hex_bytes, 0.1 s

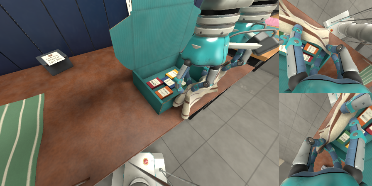R 278 195 261, 9 99 -14, -36 16 92, 1, tips 0 -8 120, 76 0 121, 0 6 119, -33 0 123. L 146 193 177, 9 98 -15, 36 -18 -92, 0, tips 0 10 123, 75 0 122, 0 -3 119, -33 0 123. Base. Head 0 52. Camera 352, 0 79 61, 100 0 0

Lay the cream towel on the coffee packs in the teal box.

81E87B80D7A8810802FFF8008008008008008008008008008008008007E778480684A7F7803FF2800800800800800800800800800800800800800800800800800
